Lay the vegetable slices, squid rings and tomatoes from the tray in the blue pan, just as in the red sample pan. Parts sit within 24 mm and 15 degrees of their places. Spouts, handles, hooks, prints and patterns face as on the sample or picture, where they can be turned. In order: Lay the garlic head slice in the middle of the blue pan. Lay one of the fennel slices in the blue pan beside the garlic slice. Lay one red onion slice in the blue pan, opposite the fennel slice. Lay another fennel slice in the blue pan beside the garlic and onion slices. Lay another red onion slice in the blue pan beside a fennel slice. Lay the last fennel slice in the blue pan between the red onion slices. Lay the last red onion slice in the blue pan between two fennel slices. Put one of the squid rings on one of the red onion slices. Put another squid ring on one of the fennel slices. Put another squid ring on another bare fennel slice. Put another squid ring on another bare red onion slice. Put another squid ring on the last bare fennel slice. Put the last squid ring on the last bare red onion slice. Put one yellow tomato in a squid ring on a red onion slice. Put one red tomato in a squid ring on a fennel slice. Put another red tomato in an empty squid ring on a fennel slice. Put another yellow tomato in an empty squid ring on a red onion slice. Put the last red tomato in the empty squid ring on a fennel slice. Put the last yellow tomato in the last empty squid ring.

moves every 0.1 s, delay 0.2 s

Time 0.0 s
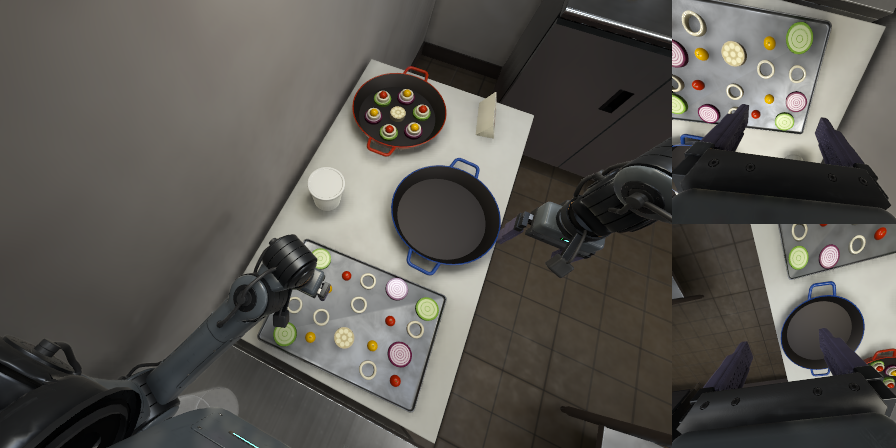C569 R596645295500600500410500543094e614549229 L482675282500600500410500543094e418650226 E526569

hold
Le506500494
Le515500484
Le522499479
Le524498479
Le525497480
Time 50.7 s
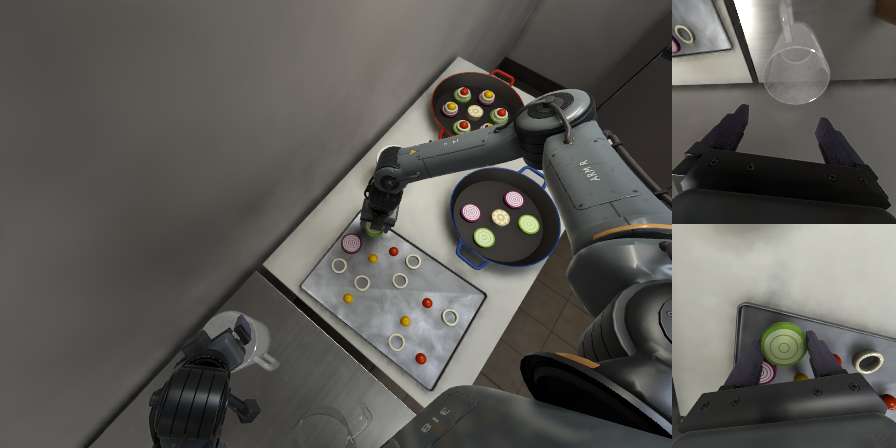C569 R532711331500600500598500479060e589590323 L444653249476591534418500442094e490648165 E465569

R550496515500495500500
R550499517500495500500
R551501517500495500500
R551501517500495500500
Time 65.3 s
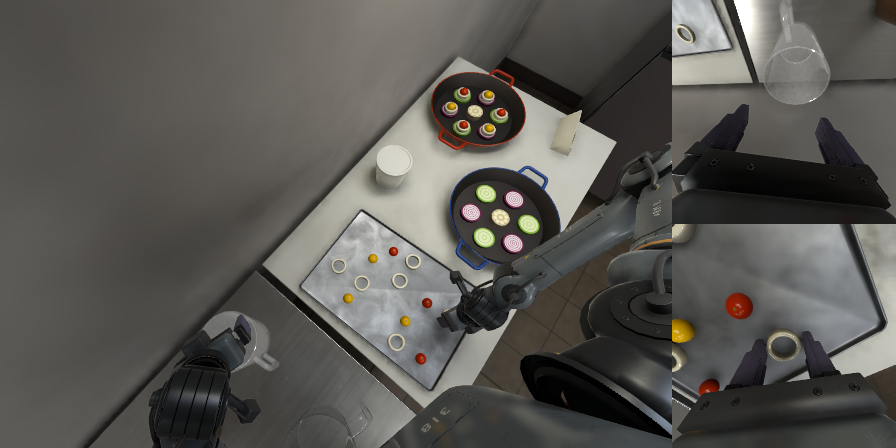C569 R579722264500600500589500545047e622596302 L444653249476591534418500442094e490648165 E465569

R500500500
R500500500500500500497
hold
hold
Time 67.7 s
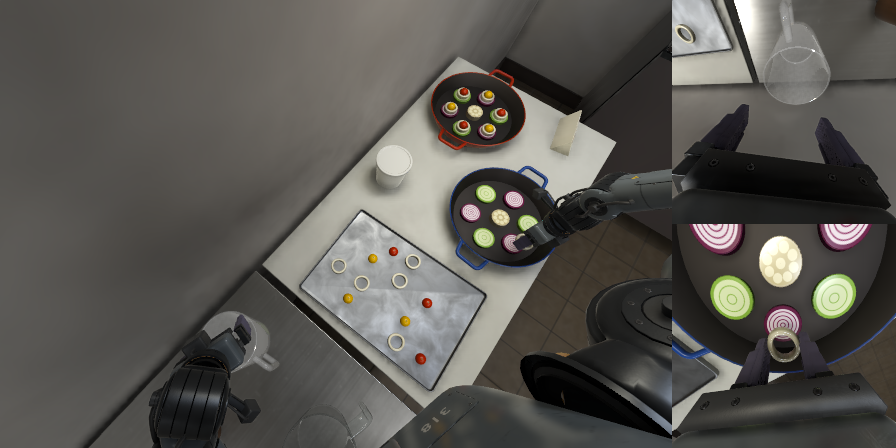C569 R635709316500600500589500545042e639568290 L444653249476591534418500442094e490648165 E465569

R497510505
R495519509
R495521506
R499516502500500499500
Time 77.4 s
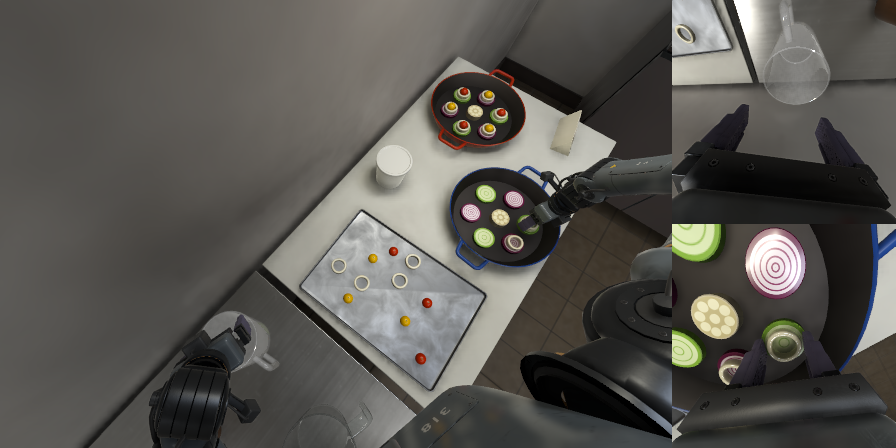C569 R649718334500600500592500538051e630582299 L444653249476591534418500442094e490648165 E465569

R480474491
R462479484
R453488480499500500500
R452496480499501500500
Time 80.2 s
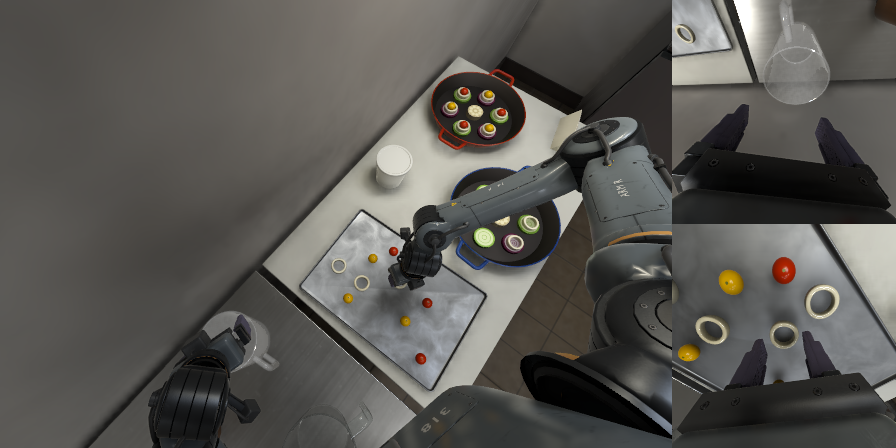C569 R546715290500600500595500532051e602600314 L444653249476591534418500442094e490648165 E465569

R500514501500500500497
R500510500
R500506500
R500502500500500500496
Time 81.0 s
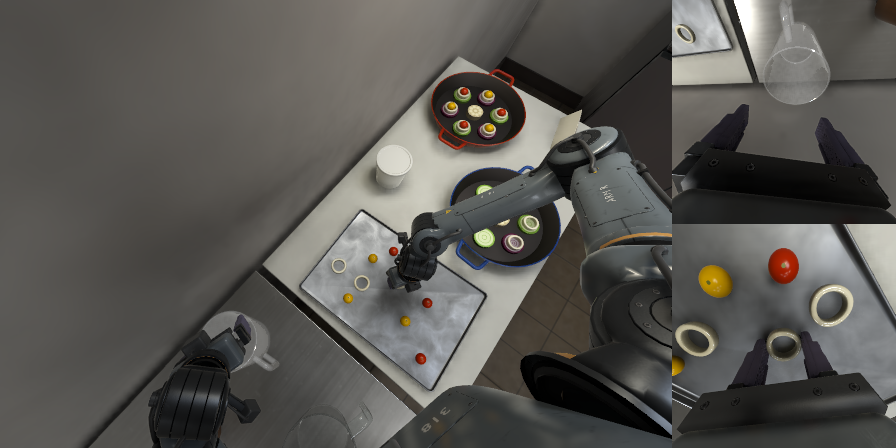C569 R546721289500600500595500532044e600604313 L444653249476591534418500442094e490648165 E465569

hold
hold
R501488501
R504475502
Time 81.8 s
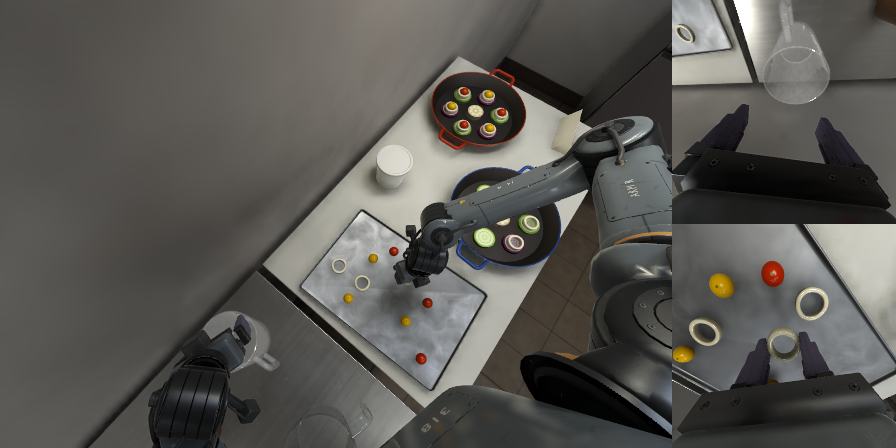C569 R553709293500600500595500531042e611594312 L444653249476591534418500442094e490648165 E465569

R547496521
R548499521500501500500
R548500521500502500500
R548501522
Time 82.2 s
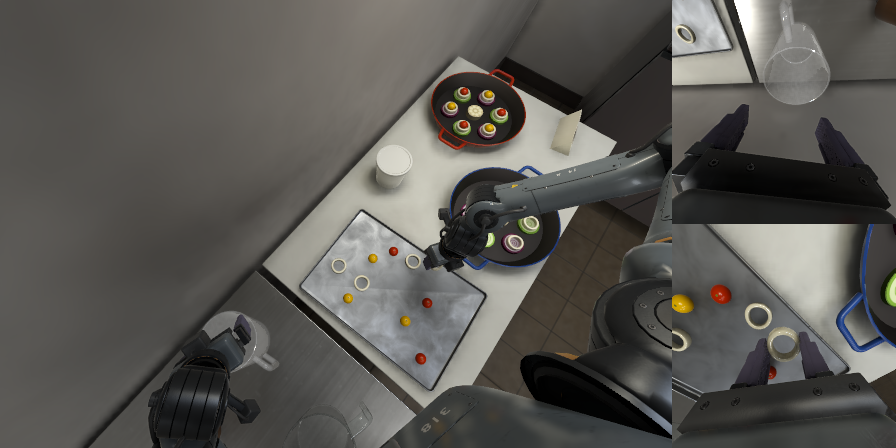C569 R573706302500600500596500530042e626582304 L444653249476591534418500442094e490648165 E465569

R548501522500501500500
R548500521500502500500
R548500521
R547501521500501500500
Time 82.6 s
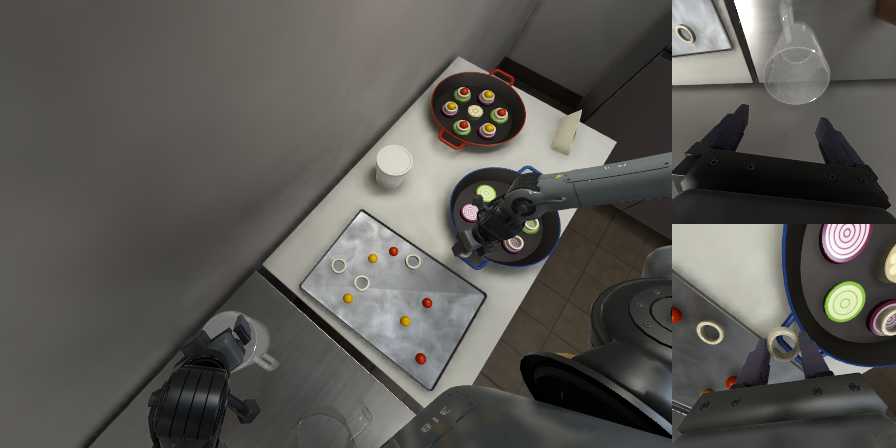C569 R595706311500600500596500527042e634574297 L444653249476591534418500442094e490648165 E465569

R539504518500501500500
R529506513
R515505506500501500500
hold
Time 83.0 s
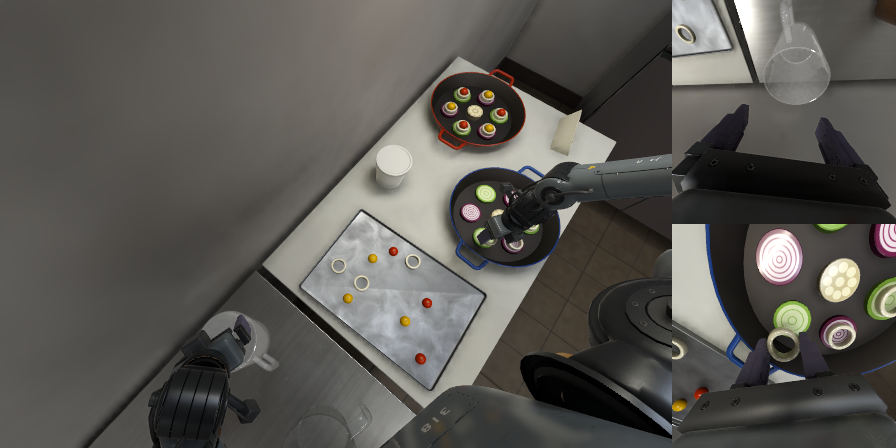C569 R612708319500600500597500526042e636571294 L444653249476591534418500442094e490648165 E465569

hold
hold
R498510506
R497520510
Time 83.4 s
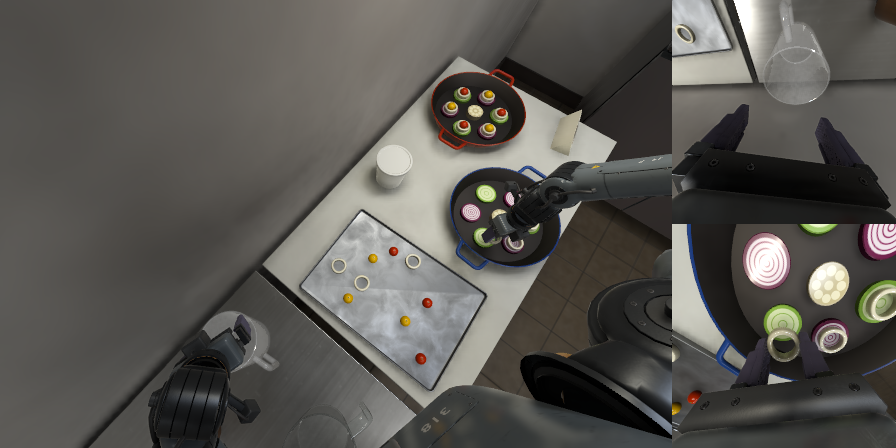C569 R613708320500600500597500525042e636571295 L444653249476591534418500442094e490648165 E465569

R497520507
R500516502
R501511500
R500506500500500500509
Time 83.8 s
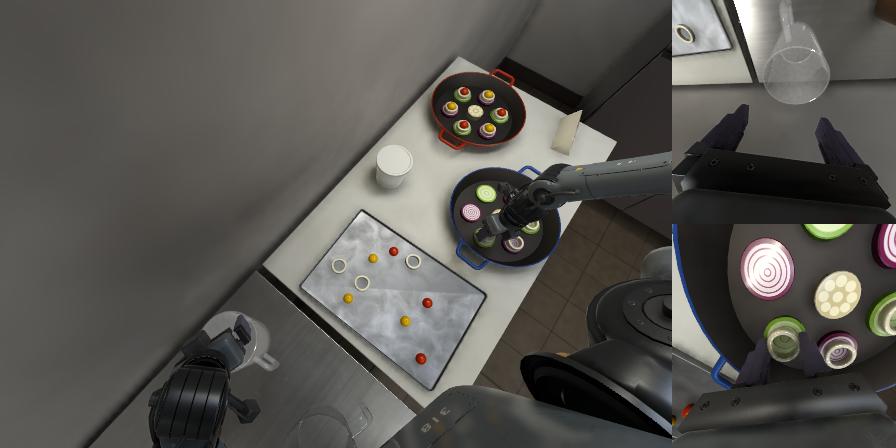C569 R613716323500600500597500525042e632578299 L444653249476591534418500442094e490648165 E465569

R500502500
hold
hold
hold
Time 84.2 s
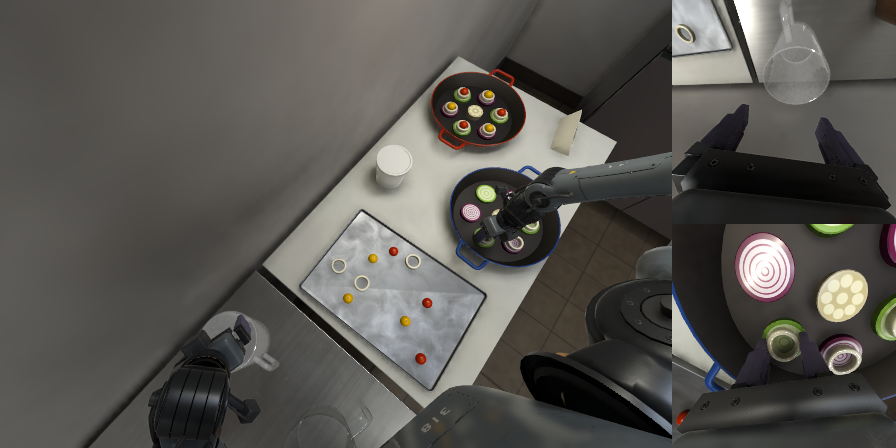C569 R612718322500600500597500525049e631579299 L444653249476591534418500442094e490648165 E465569

hold
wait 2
R498488500
R494477498
R480476494
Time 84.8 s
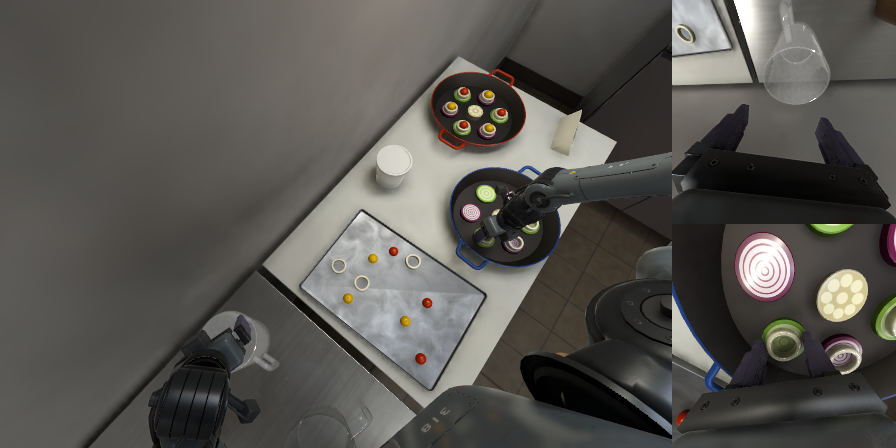C569 R612718322500600500597500525051e632578299 L444653249476591534418500442094e490648165 E465569

R465481488500501500500
R456488485500502500500
R455494486
R453499485500501500500
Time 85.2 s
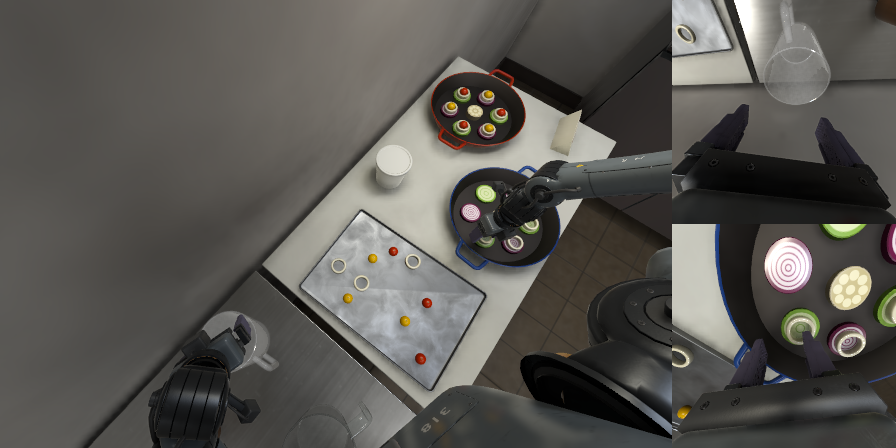C569 R601708319500600500597500524051e633574297 L444653249476591534418500442094e490648165 E465569

R453500485500502500500e484513516
R453500484
R453500486500501500500
R454504484500502500500
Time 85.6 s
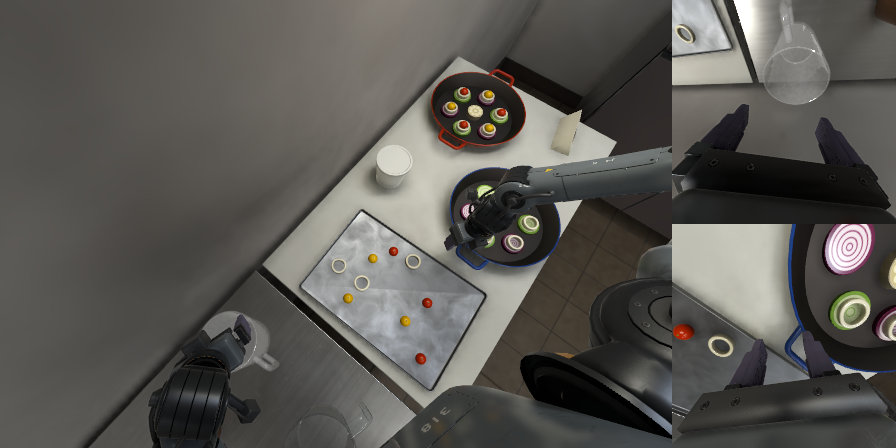C569 R581707312500600500598500522051e627580303 L444653249476591534418500442094e490648165 E465569

R456507485
R465512488500501500500
R477515492499501500500
R489510496
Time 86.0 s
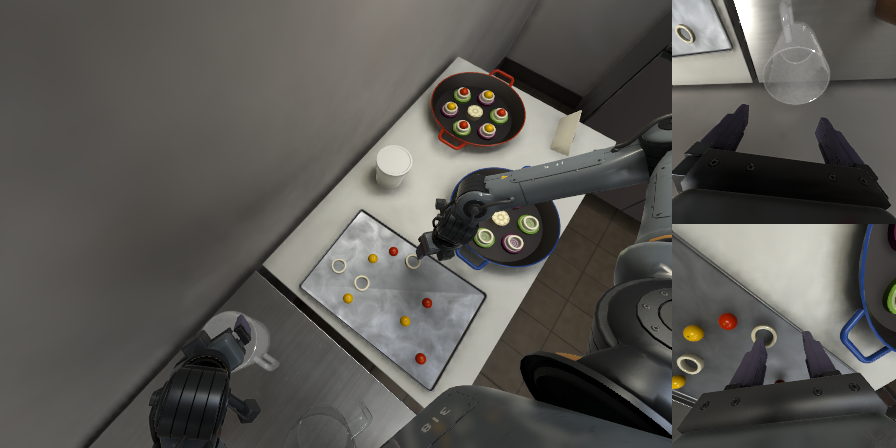C569 R561709305500600501598500520051e615590310 L444653249476591534418500442094e490648165 E465569

hold
hold
hold
R501509500
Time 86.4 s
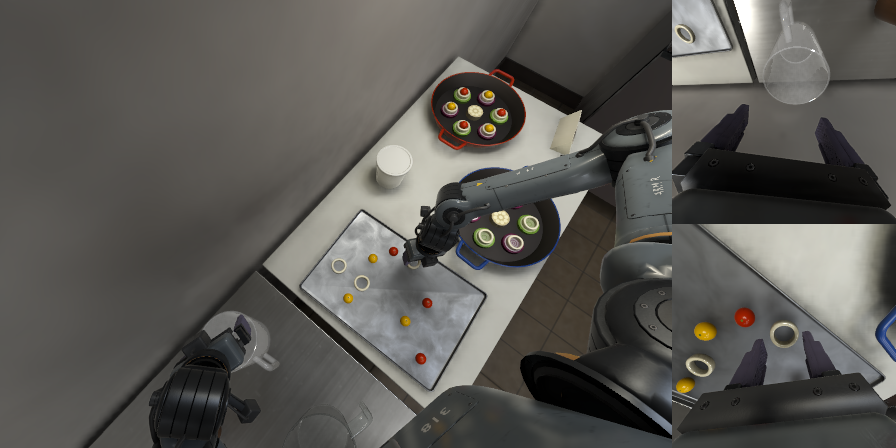C569 R557713304500600500598500519051e612592312 L444653249476591534418500442094e490648165 E465569

R501518500e492508502
R500519499e492508502
R499514501501501501497e494507501
R501510500501501500496
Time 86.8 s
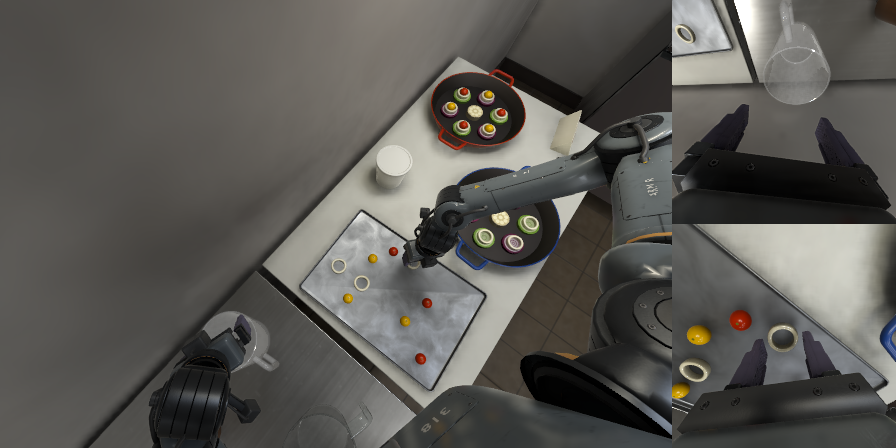C569 R557718304500600500598500519051e610595312 L444653249476591534418500442094e490648165 E465569

R500506500500500500500
hold
R500500500500500500497
hold
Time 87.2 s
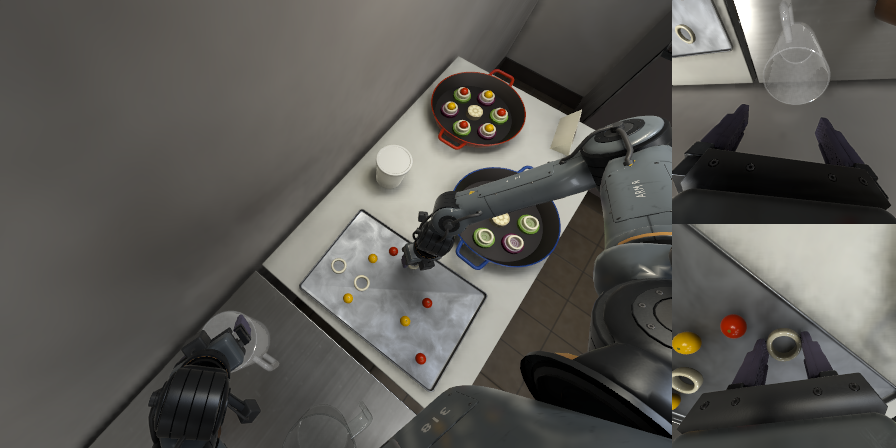C569 R557722304500600500598500518047e609597312 L444653249476591534418500442094e490648165 E465569

R500500500500500500497
hold
hold
R501488501
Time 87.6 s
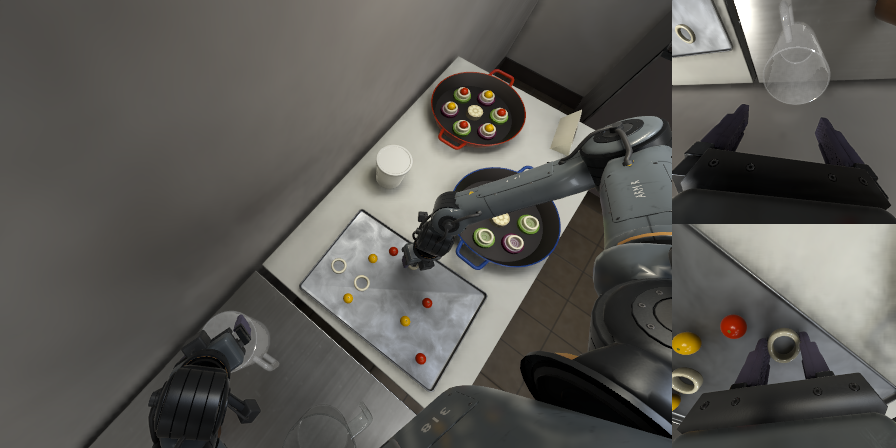C569 R557722304500600500598500518042e609597312 L444653249476591534418500442094e490648165 E465569

R504475503
R514469511
R525470519
R535478526
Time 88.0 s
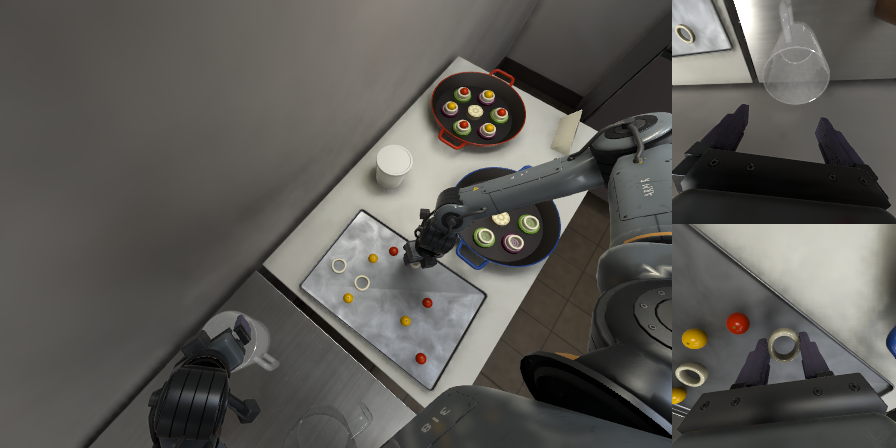C569 R558714305500600500598500518042e614590311 L444653249476591534418500442094e490648165 E465569

R540489529
R541496530
R542499531
R543500531
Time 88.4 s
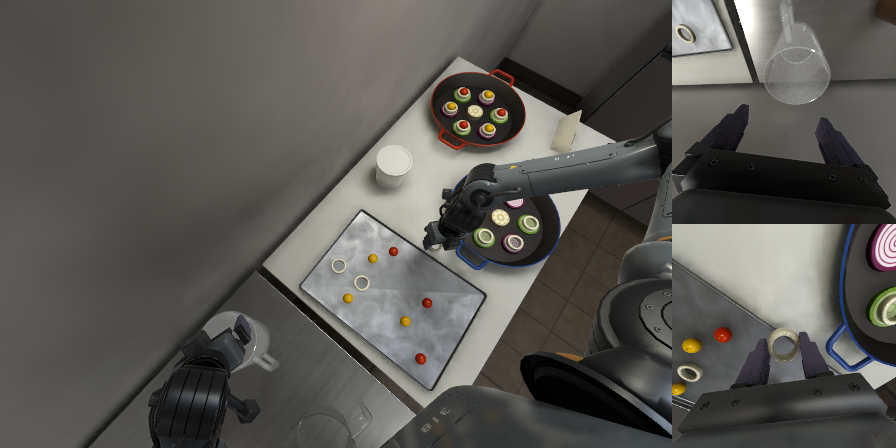C569 R574706317500600500598500518042e625581305 L444653249476591534418500442094e490648165 E465569

R542500531
R541501531
R540502530
R534504525
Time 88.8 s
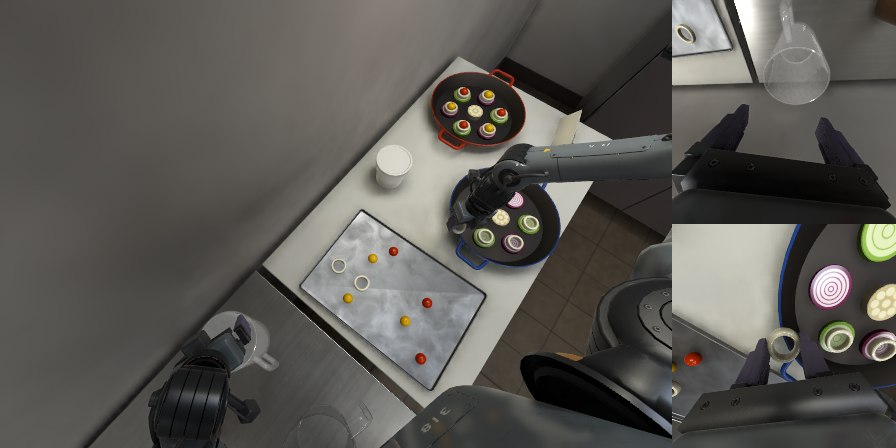C569 R593706331500600500598500518042e629577302 L444653249476591534418500442094e490648165 E465569

R525506519
R513504510
hold
hold
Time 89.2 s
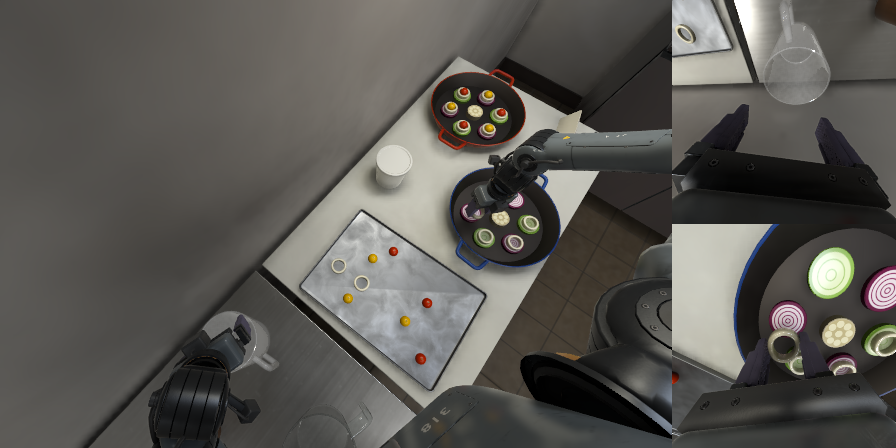C569 R606708341500600500598500518042e628578302 L444653249476591534418500442094e490648165 E465569

hold
R499511505
R498520510e484512513
R498521507e485513511
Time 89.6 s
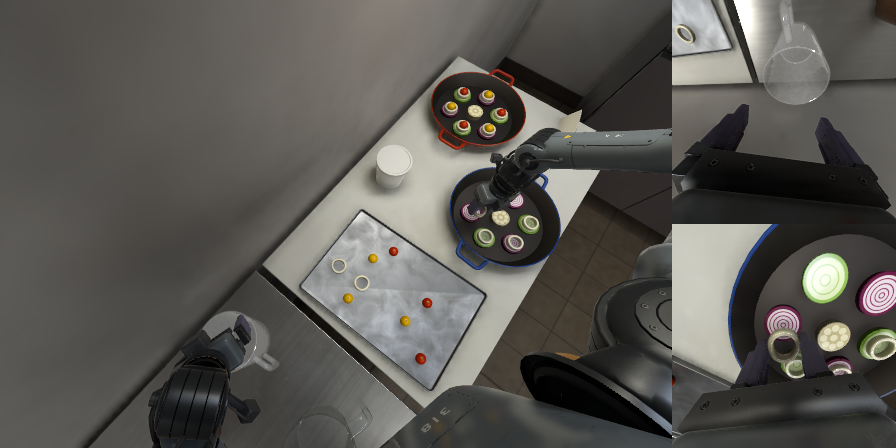C569 R606710342500600500598500518042e627580303 L444653249476591534418500442094e490648165 E465569

R499516504
R501512499
R500506500500500500509
R500502500
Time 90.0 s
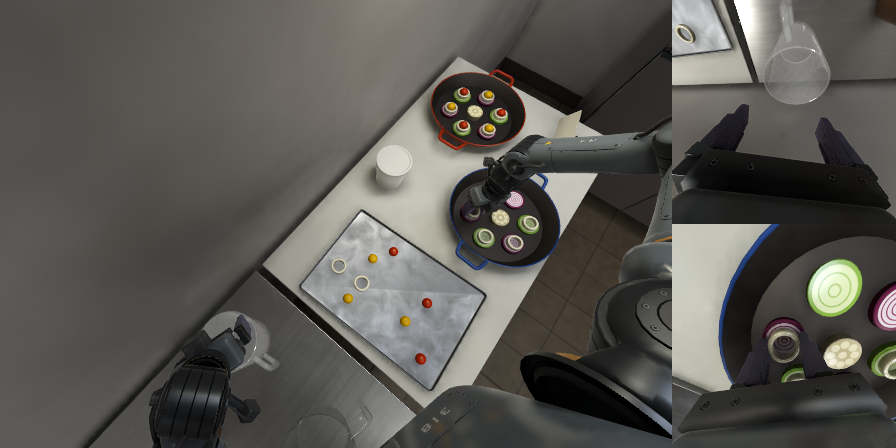C569 R606718344500600500598500518042e622585307 L444654249476591534418500442094e490648165 E465569

hold
hold
hold
hold
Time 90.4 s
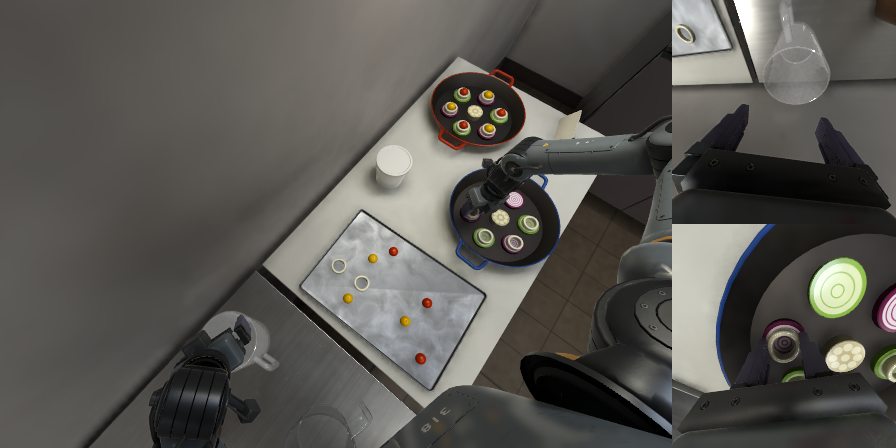C569 R606719344500600500598500518051e622585307 L444654249476591534418500442094e490648165 E465569

hold
hold
R499489499
R494477498
R479475492
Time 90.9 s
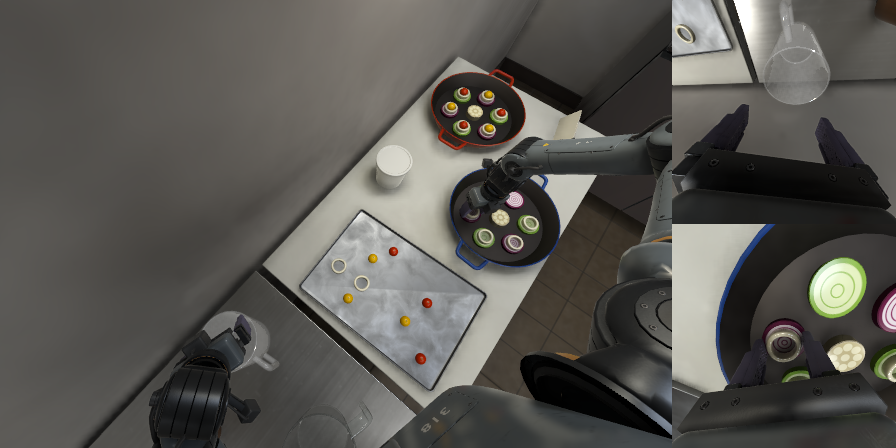C569 R606718343500600500598500518051e623584306 L444654249476591534418500442094e490648165 E465569

R462480485
R452488481
R450495480
R450499479
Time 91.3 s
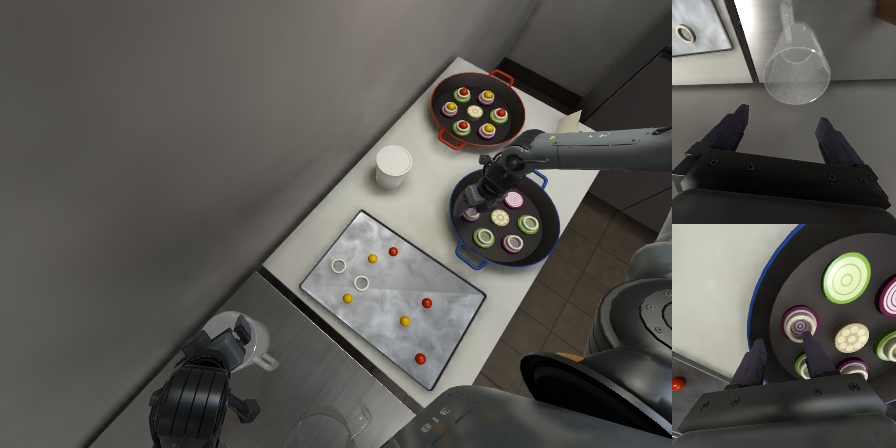C569 R594708339500600500598500518051e625580305 L444654249476591534418500442094e490648165 E465569

R450500479
R450500480e479512514
R450500480e476510516
R450500480e474513515
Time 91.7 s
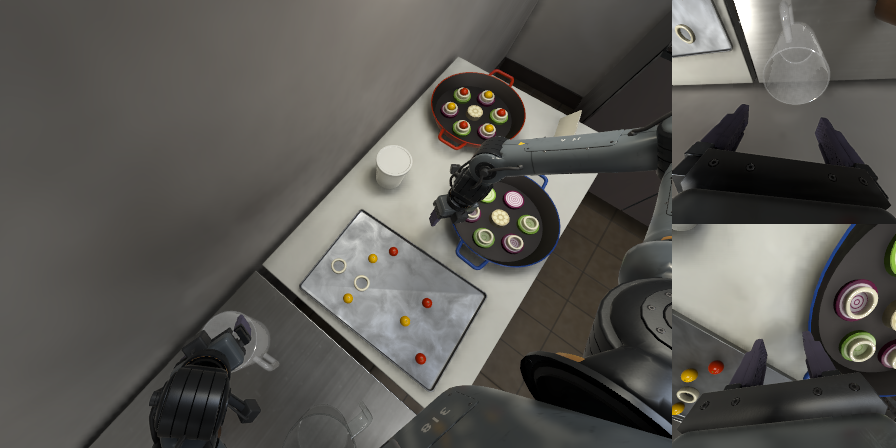C569 R572707329500600500598500518051e618585310 L444653249476591534418500442094e490648165 E465569

R450500480e471516514
R450501479e468517513
R450500480e465516513
R450500479
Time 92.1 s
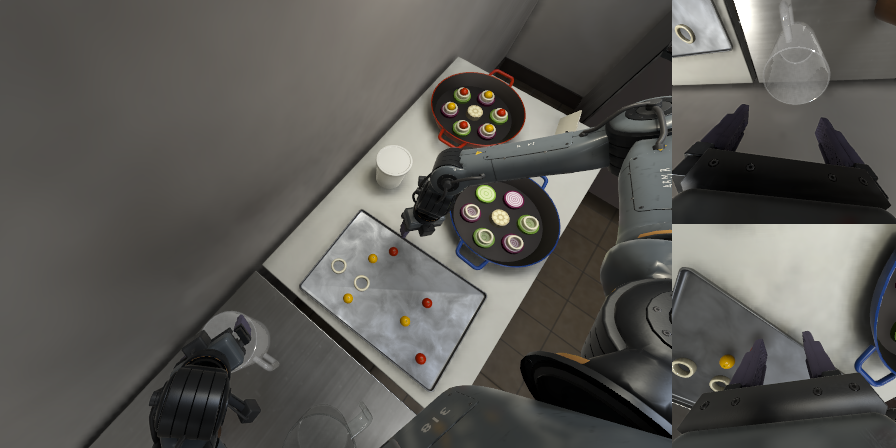C569 R550707320500600500598500518051e605591316 L444653249476591534418500442094e490648165 E465569

R451500480
R451500480
R450501479
R451503480
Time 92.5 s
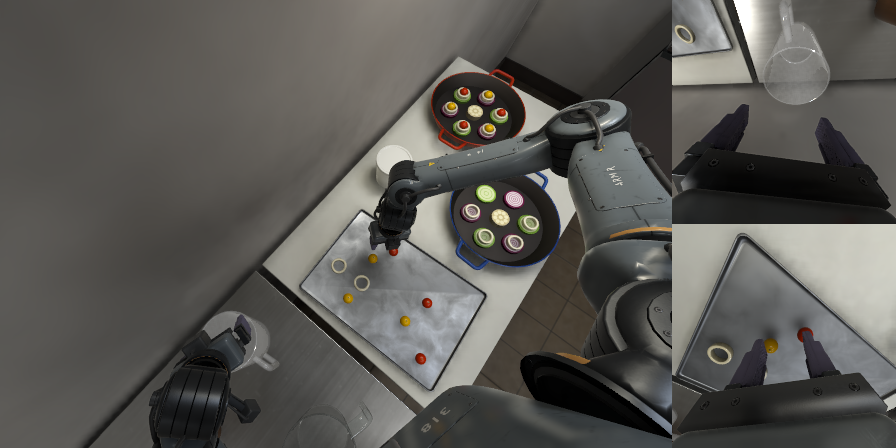C569 R528707311500600500598500518051e587599320 L444653249476591534418500442094e490648165 E465569

R453505481
R463511484e460513496
R474515489
R487510495
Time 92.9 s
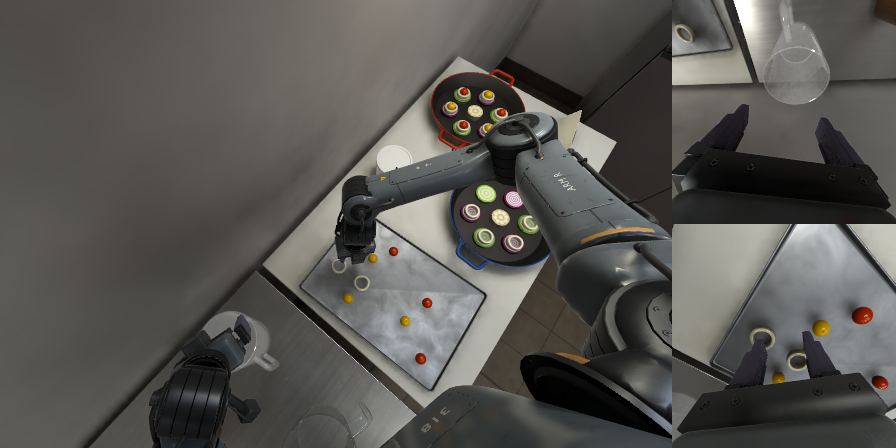C569 R506709303500600500598500518051e568606320 L444653249476591534418500442094e490648165 E465569

hold
hold
hold
R501510500
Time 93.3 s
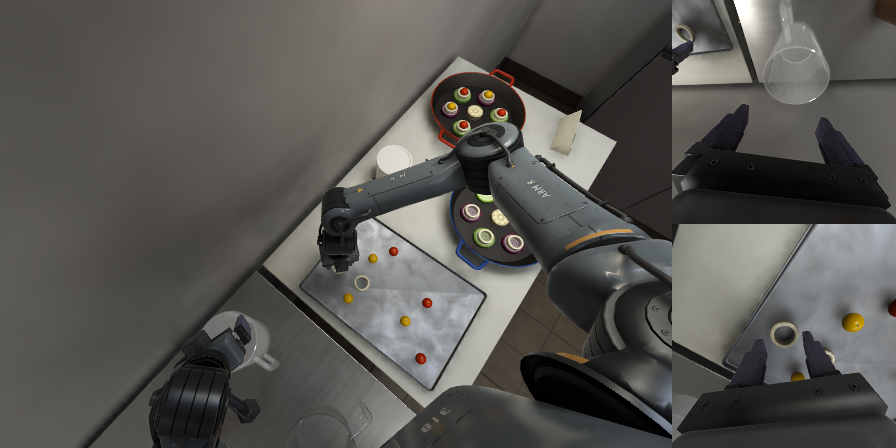C569 R502713300500600500598500518051e564607319 L444653249476591534418500442094e490648165 E465569

R501519500
R501519499
R500515500501499500497
R500510500
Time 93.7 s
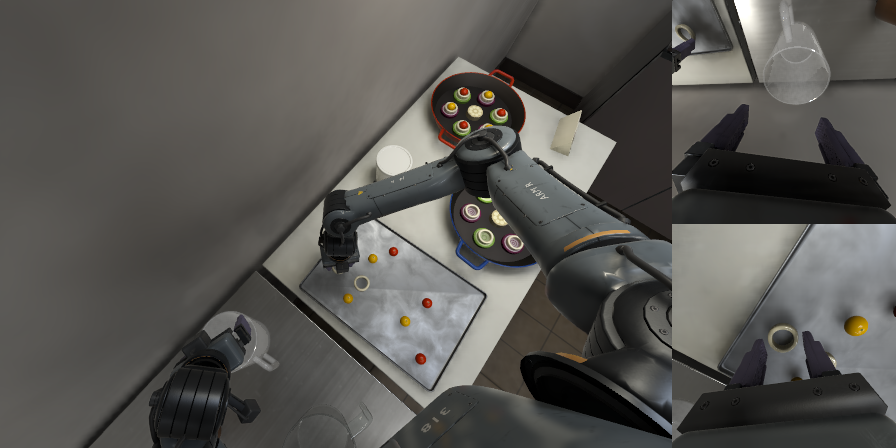C569 R502718300500600500598500518051e563610317 L444653249476591534418500442094e490648165 E465569

R500506500
hold
R500500500500500500497
hold
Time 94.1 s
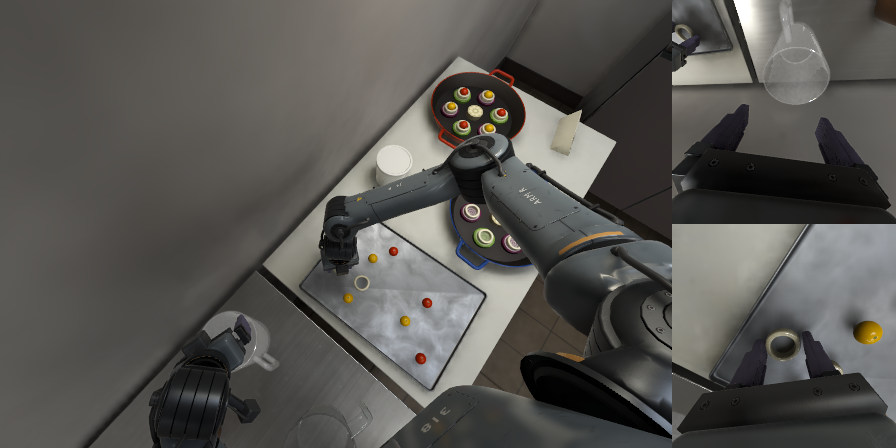C569 R502722301500600501598500519048e562612316 L444653249476591534418500442094e490648165 E465569

R499500500500501500497
hold
R500500500
hold
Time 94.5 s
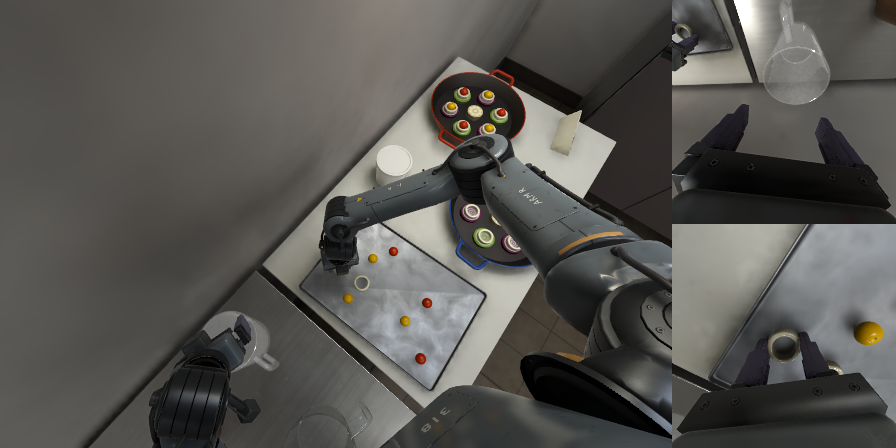C569 R502722300500600501598500518043e562612316 L444653249476591534418500442094e490648165 E465569

hold
R501488501
R504475502
R516468509
R529469513499499500500
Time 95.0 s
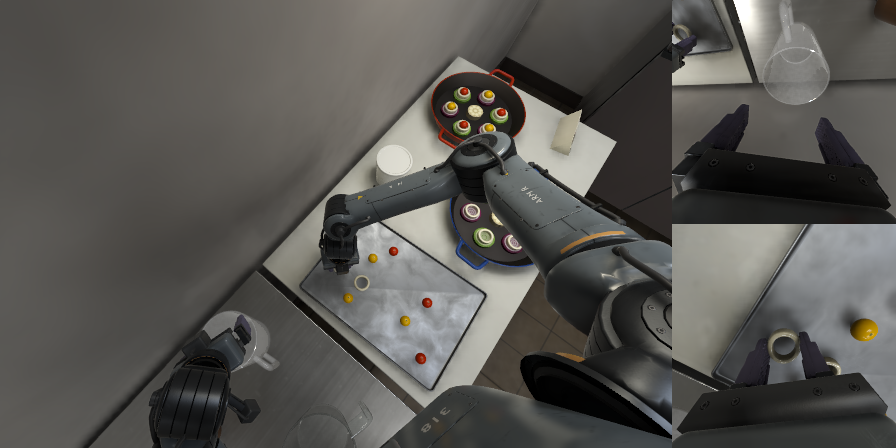C569 R502716301500600501598500518043e564609318 L444653249476591534418500442094e490648165 E465569

R539478518
R545489521
R548496522e544481500
R548499523e542481497
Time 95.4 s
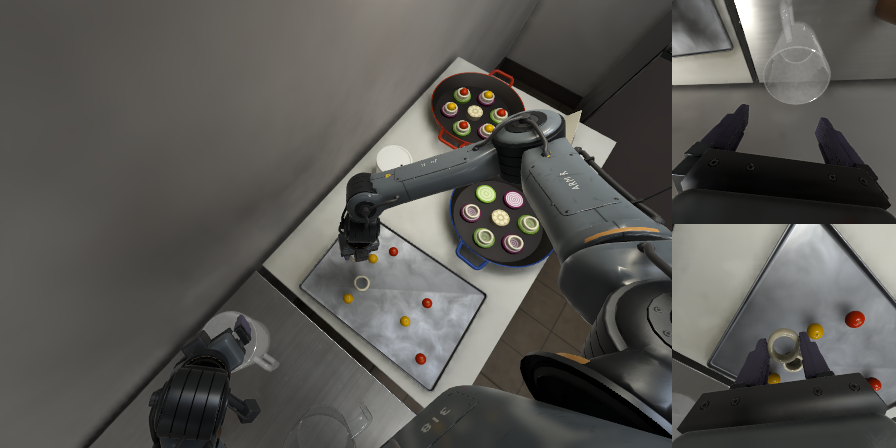C569 R518707308500600500598500519043e582601321 L444653249476591534418500442094e490648165 E465569

R547500523
R548501522
R548501522
R548500522
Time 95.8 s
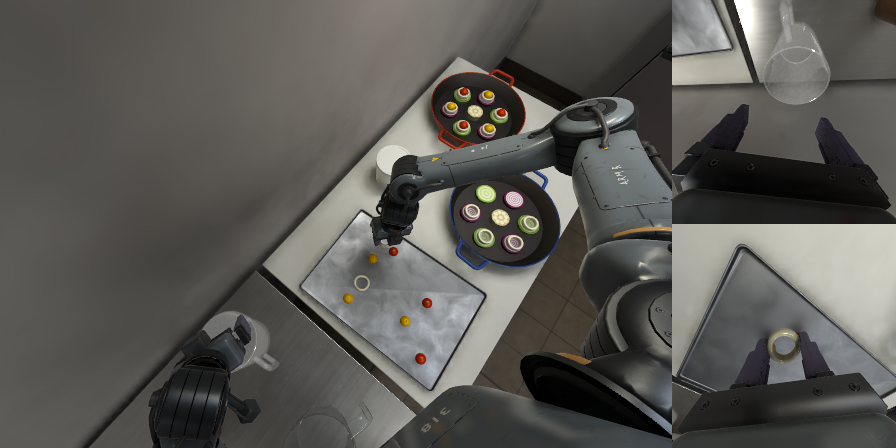C569 R540706319500600500598500519043e600593318 L444653249476591534418500442094e490648165 E465569

R547500523
R548500523
R548500523
R548500523
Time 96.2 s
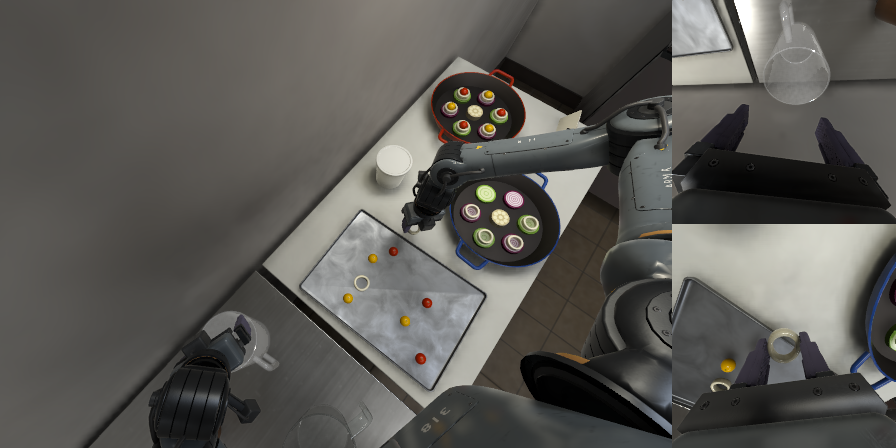C569 R561707329500600500598500519043e614587313 L444653249476591534418500442094e490648165 E465569

R547500523
R547500522
R547500522
R548500522
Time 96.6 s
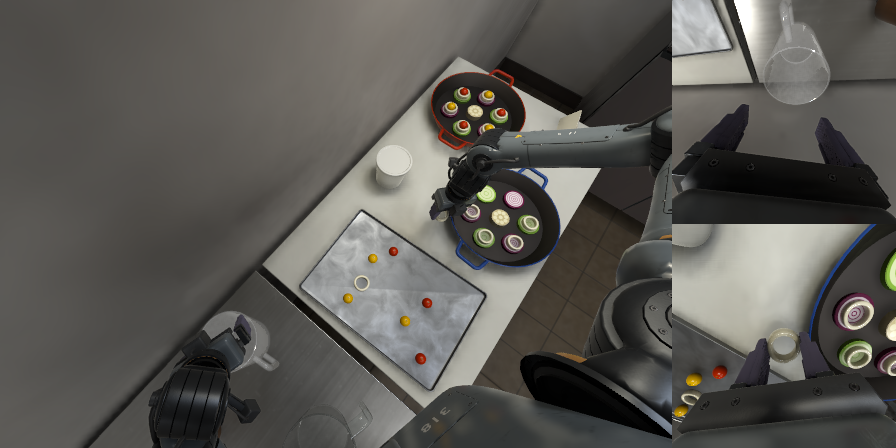C569 R582707339500600500598500519043e622582308 L444653249476591534418500442094e490648165 E465569

R548500523
R547500523
R547501522
R546502522e497502502
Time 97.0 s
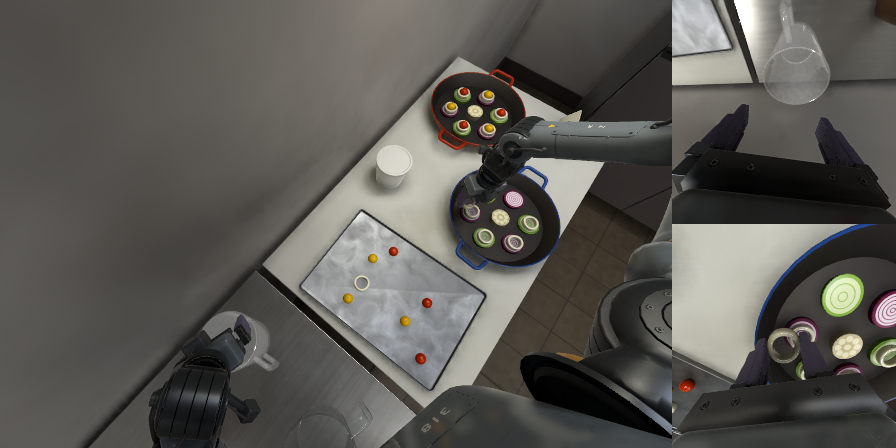C569 R603707349500600500598500519043e625580305 L444653249476591534418500442094e490648165 E465569

R538504518e494505505
R528505514e493506505
R515505507
R505502503
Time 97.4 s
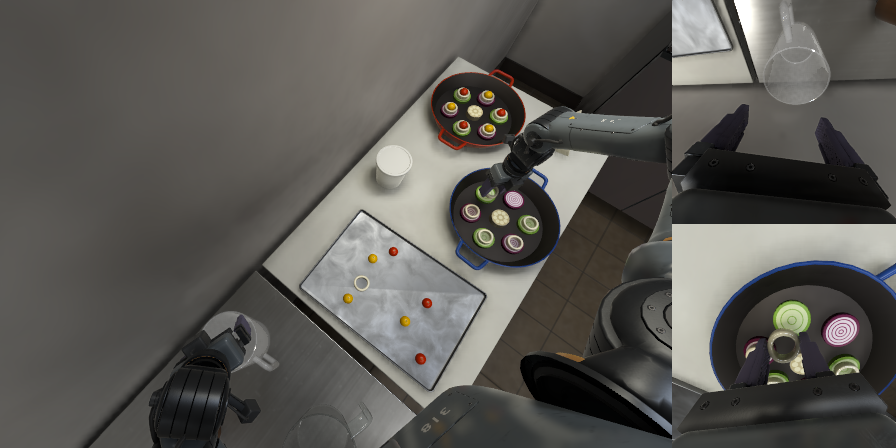C569 R620708357500600500598500519043e623582307 L444653249476591534418500442094e490648165 E465569

hold
hold
R498510505
R497520509
R496521506
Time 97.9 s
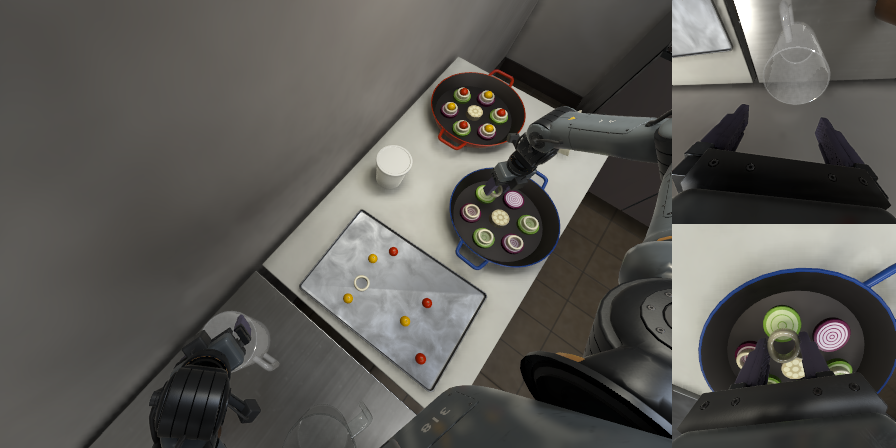C569 R622709358500600500598500519043e621585308 L444654249476591534418500442094e490648165 E465569

R500516502
R501511500
R500506500501501500509
R500503500
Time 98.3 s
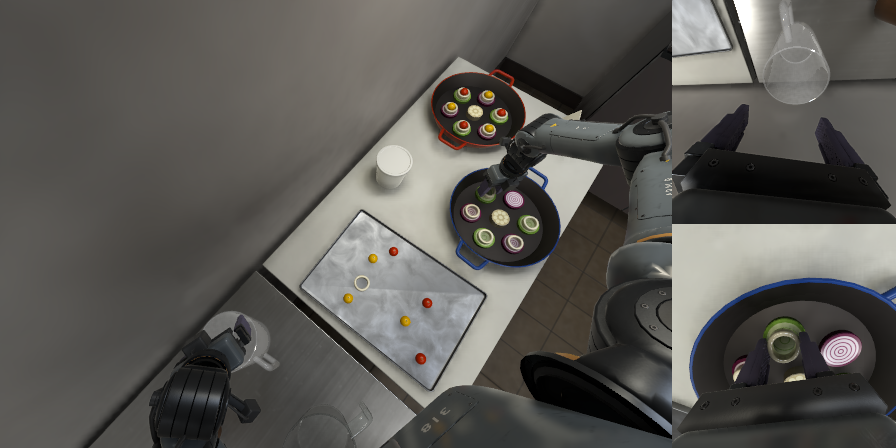C569 R621718360500600500598500519043e615591310 L444654249476591534418500442094e490648165 E465569

R501501500500500500500
hold
hold
hold
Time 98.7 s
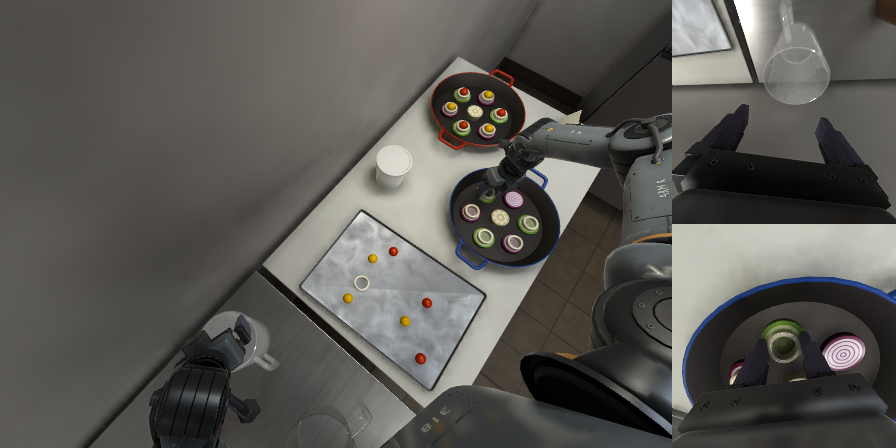C569 R621719360500600500598500518052e615592310 L444654249476591534418500442094e490648165 E465569

hold
hold
R498488499
R494476496
R482474488
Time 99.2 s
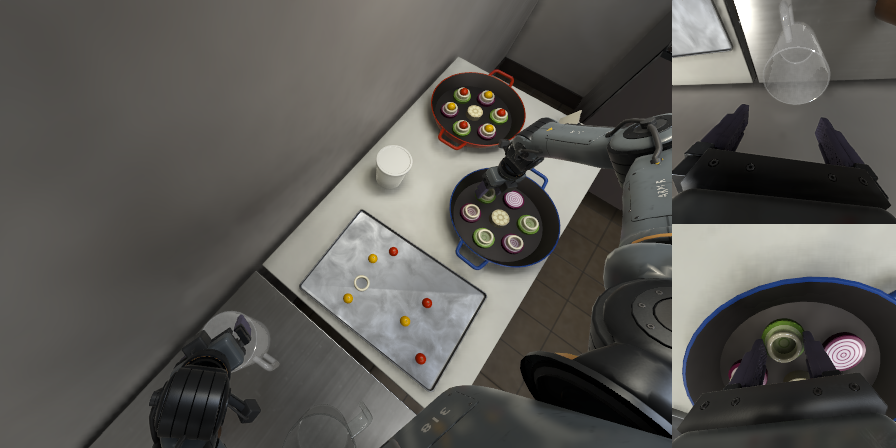C569 R620717360500600500598500518052e616590310 L444654249476591534418500442094e490648165 E465569

R467479477
R458487470
R456495469
R455499469
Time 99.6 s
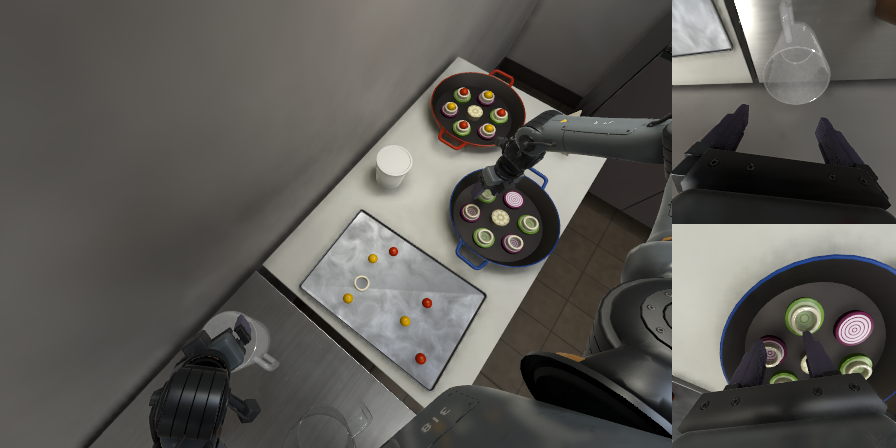C569 R608708351500600501598500518052e625581305 L444654249476591534418500442094e490648165 E465569

R455500469
R456500468
R455501468
R455501469e489506509
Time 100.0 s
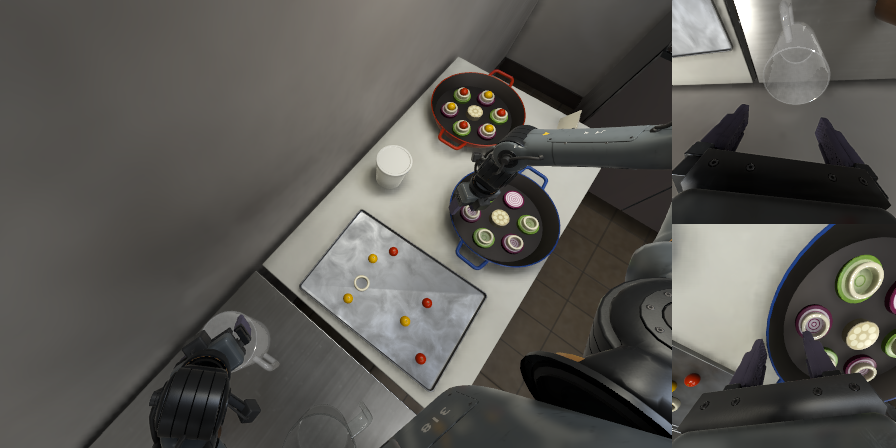C569 R588707337500600500598500518052e625581305 L444654249476591534418500442094e490648165 E465569

R456500469
R456499469
R456501468
R455501469
